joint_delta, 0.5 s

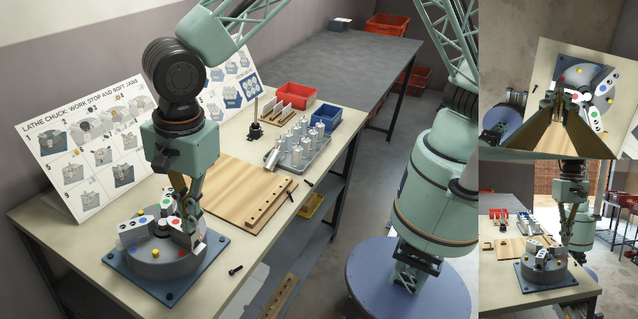R joints -60 42 84 0 54 -37, 474 756 161, 0 0 -100, 99 10 0, 0. Torso joints 77. Base. Camera 94 1133 701, 45 -67 -58, -83 -56 1

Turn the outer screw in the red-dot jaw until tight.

R500500499500502025500 B500500500
